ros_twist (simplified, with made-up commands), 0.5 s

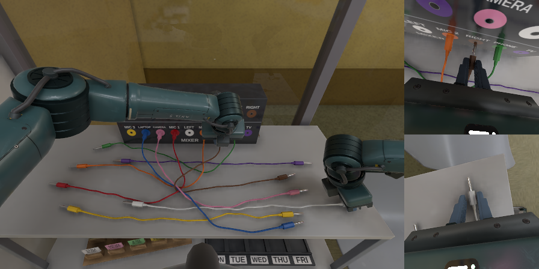R 380 -377 819, 0 -48 -88, -100 -1 0, 23. L 566 -55 863, 48 -1 -88, -1 -100 0, 13. Base. Head 0 41. Camera 113 0 1284, 75 0 -66, 0 -100 0

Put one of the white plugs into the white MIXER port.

right_twist: {linear: {x: 0.000, y: 0.000, z: -0.013}, angular: {x: 0.00, y: 0.00, z: 0.00}}
right_gripper: {position: 0.023}
left_twist: {linear: {x: 0.010, y: 0.000, z: -0.002}, angular: {x: 0.00, y: 0.00, z: 0.00}}
left_gripper: {position: 0.000}
cmd_vel: {linear: {x: 0.000, y: 0.000}, angular: {z: 0.000}}
head: {pan: 0.00, tilt: 0.00}
